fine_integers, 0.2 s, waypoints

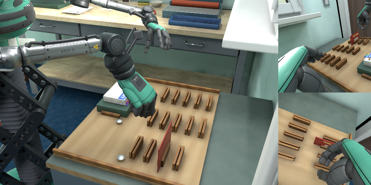R 479 -337 143, -13 37 -92, 81 -50 -31, 14, tips 15 32 124, 24 61 125, 6 61 125, -10 40 66, -21 39 60. L 573 129 137, -14 -61 -78, -55 71 -45, 96, tips 15 12 123, 21 -106 124, 4 -106 125, -13 -107 122, -28 -104 102. Base. Camera 446 -974 580, 5 86 -52, 100 -6 0
47921,-33740,14345,-24203,-12888,-828,1384,1466,3246,12420,2352,6146,12527,619,6115,12484,-957,4026,6598,-2133,3885,5982,57315,12851,13668,7140,-26027,8324,9600,1509,1201,12308,2107,-10570,12422,399,-10624,12529,-1252,-10687,12155,-2813,-10441,10220,0,0,0

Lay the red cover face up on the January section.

50298,-39183,13803,-24940,-14258,-2830,1364,1421,3251,12425,2336,6127,12523,620,6087,12480,-963,3934,6440,-2116,3877,5982,57346,12857,13682,7142,-26033,8319,9600,1509,1201,12308,2107,-10569,12422,399,-10624,12529,-1252,-10687,12155,-2814,-10440,10220,5,16,0
